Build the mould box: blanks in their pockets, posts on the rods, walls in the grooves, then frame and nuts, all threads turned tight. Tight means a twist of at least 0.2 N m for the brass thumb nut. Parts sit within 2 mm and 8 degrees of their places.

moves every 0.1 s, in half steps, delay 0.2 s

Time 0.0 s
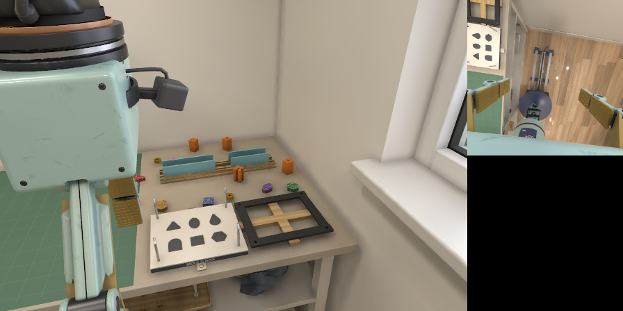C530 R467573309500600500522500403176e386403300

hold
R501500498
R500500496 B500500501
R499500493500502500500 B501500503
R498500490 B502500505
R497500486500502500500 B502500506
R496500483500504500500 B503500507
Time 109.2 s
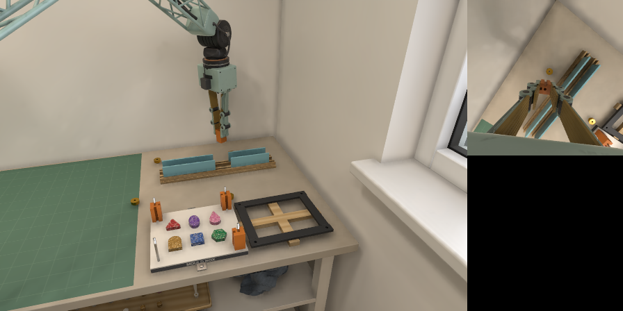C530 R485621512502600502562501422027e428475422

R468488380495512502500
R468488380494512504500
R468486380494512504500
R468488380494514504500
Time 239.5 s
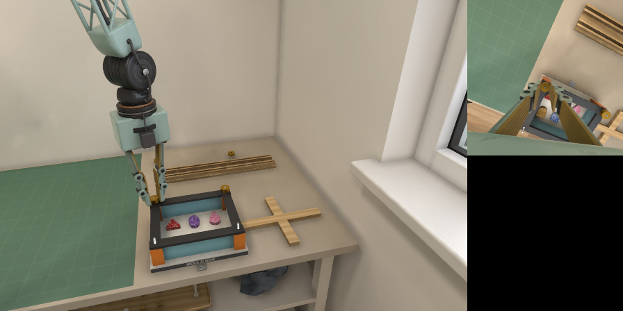C530 R442627424500600500593500536024e416433390

R500500500500580500500
R500500500500580500500
R500500500500578500500
R500500500500578500500
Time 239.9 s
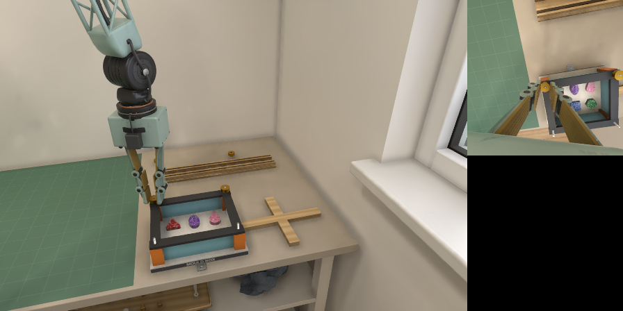C530 R442627424500600500597500475024e416433390

R500500500500580500500
R500500500500580500500
R500500500500578500500
R500500500500580500500
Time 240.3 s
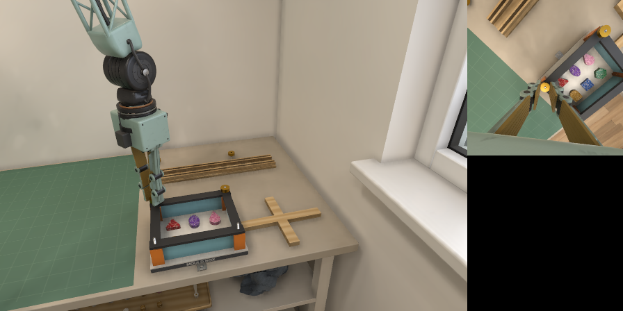C530 R442627424500600500566500425024e416433389

R500500500500580500500
R500500500500580500500
R500500500500580500500
R500500500500578500500
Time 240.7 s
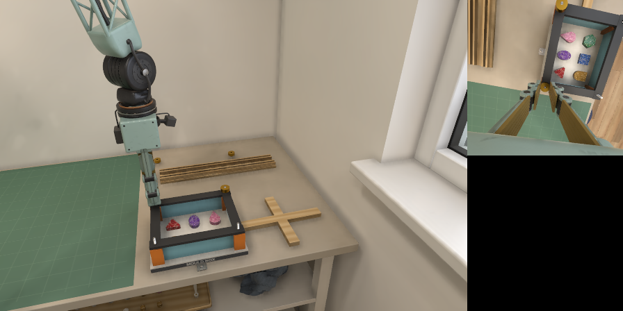C530 R442627425500600500510500401024e416433389

R500500500500578500500
R500500500500580500500
R500500500500580500500
R500500500500580500500
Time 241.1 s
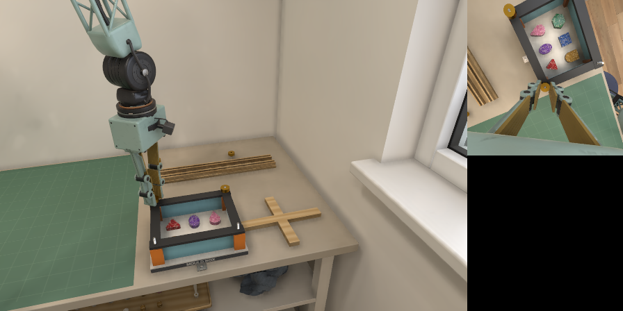C530 R442627425500600500452500412024e416432389

R500500500500580500500
R500500500500578500500
R500500500500578500500
R500500500500580500500
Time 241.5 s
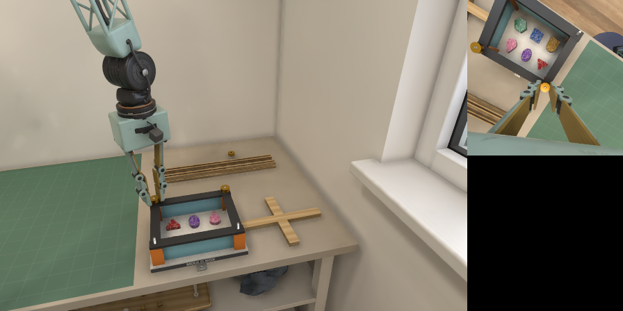C530 R442627425500600500410500456024e416432390

R500500500500580500500
R500500500500580500500
R500500500500574500500
R500500500500554500500
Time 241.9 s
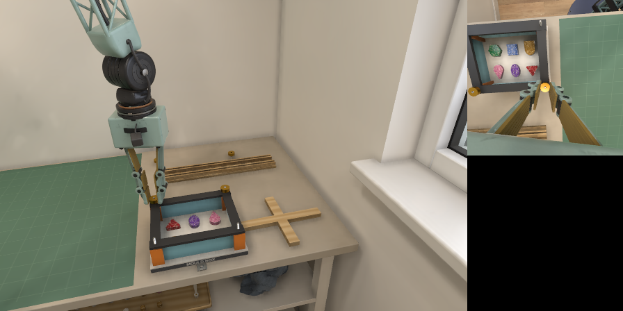C530 R442627425500600500401500515024e416433390

R500500500500532500510
R500500500500514500509
R500500500500504500500
hold
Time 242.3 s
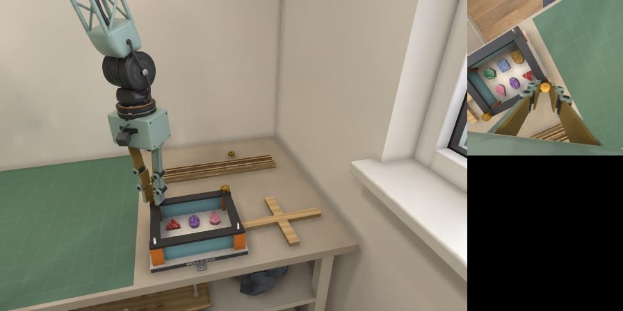C530 R442627425500600500409500542033e416433390

hold
hold
R500500500500466500500
R500500500500430500500
R500500500500418500500
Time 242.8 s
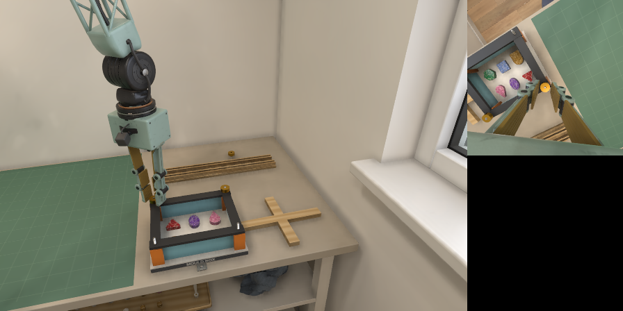C530 R442627425500600500406500533033e416433390

R500500500500418500500
R500500500500420500500
R500500500500420500500
R500500500500418500500
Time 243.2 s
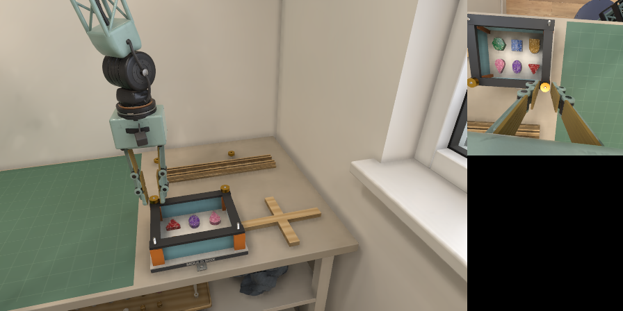C530 R442627425500600500404500472033e416433390

R500500500500418500500
R500500500500418500500
R500500500500420500500
R501500498500420500500
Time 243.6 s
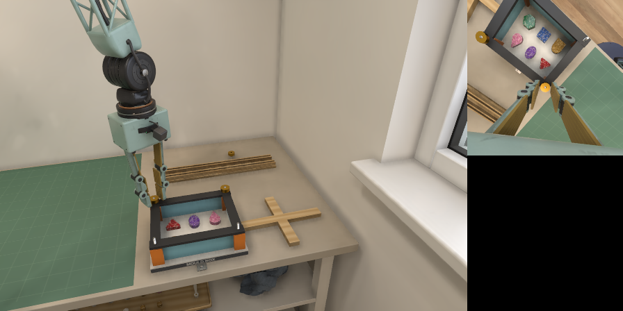C530 R442627425500600500439500421033e416433390

R501500498500418500500
R500498500500418500500
R499500502500418500500
R500500500498418499500
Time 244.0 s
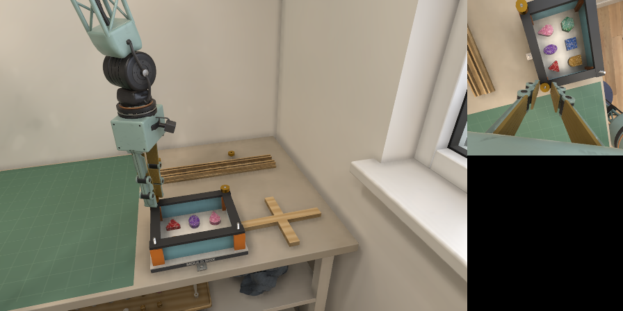C530 R442627424500600501496501400033e416432389

R500500500498420499500
R500500500500420500500
R500500500500418500500
R500500500500418500500
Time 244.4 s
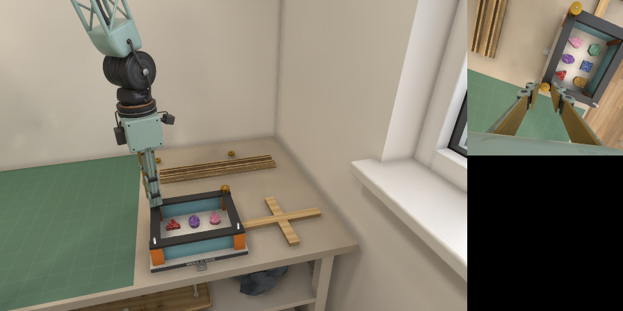C530 R442627425500600500555500417033e416433390

R500500500500420500500
R500500500500420500500
R500500500500420500500
R500500500500420500500
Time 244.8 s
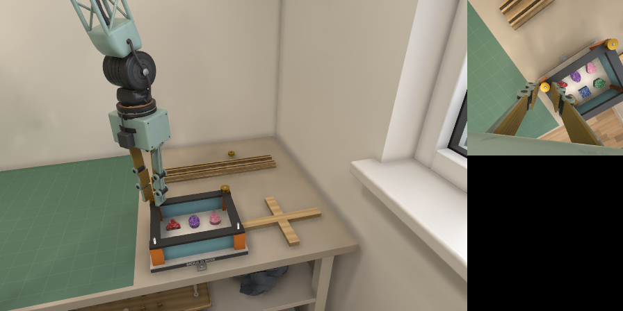C530 R442627425500600500594500465033e416433390

R500500500500418500500
R500500500500418500500
R500500500500420500500
R500500500500420500500
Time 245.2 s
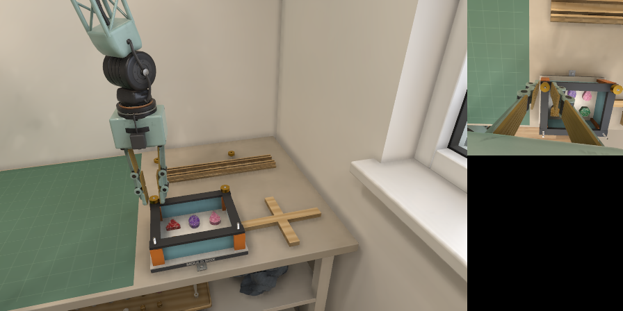C530 R442627425500600500597500526033e416433390

R500500500500418500500
R500500500500418500500
R500500500500420500500
R500500500500420500500
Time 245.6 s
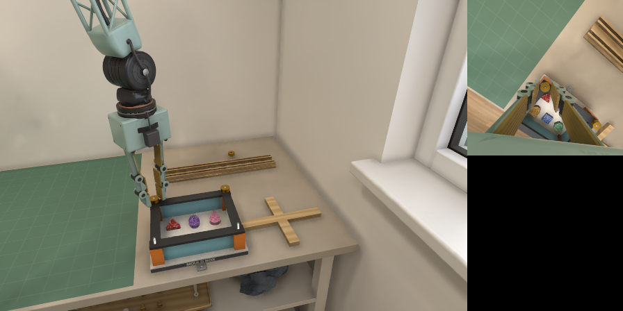C530 R442627425500600500563500577033e416433390

R500500500500418500500
R500500500500418500500
R500500500500420500500
R500500500500420500500
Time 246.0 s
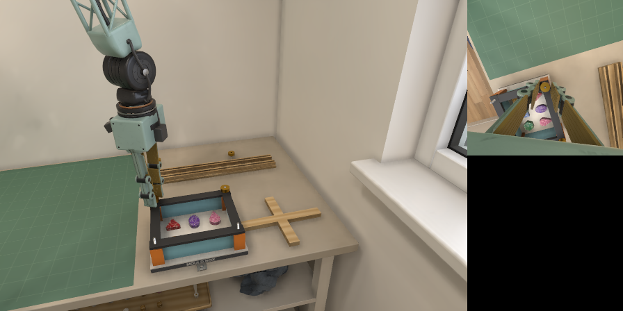C530 R442627425500600500506500600033e416433390

R500500500500420500500
R500500500500434500500
R500500500500456500467
R500500500500484500500
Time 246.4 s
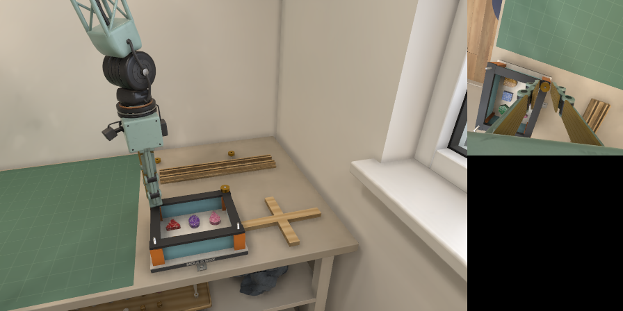C530 R442627425500600500451500587033e416433390

R500500500500510500500
R500500500500538500500
R500500500500562500500
R500500500500576500500
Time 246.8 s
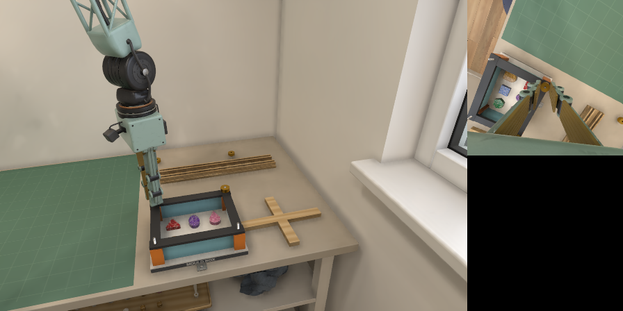C530 R442627425500600500455500589025e416433390

R500500500500580500500
R500500500500580500500
R500500500500580500500
R500500500500580500500
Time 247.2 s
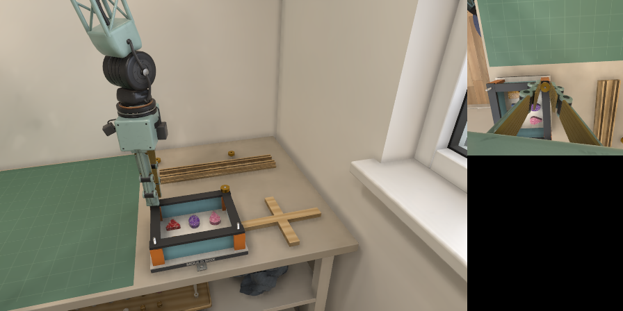C530 R442627425500600500513500599025e416433390

R500500500500580500500
R500500500500578500500
R500500500500578500500
R500500500500580500500
